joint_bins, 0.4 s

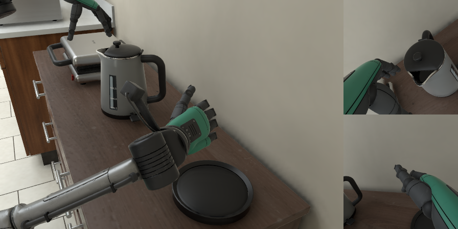R joints 49 53 -5 72 108 -66 -2, 632 -371 164, 13 82 -55, 97 1 25, 0, tips 64 96 80, 23 80 105, 4 85 111, -13 78 106, -32 68 91. L joints 108 35 -67 102 65 -97 59, 570 84 236, 0 0 -100, -100 0 0, 96, tips 15 12 123, 21 -106 124, 4 -106 125, -13 -107 122, -28 -104 102. Torso joints 156. Camera 379 -839 499, 40 76 -51, 89 -45 2

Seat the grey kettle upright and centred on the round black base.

168 64 115 65 141 129 120 0 128 128 128 128 128 128 128 128 128 128 128 128 128 128 128 126 136 131 131 129 129 123 255 128 128 128 128 128 128 128 128 128 128 128 128 128 128 128 128
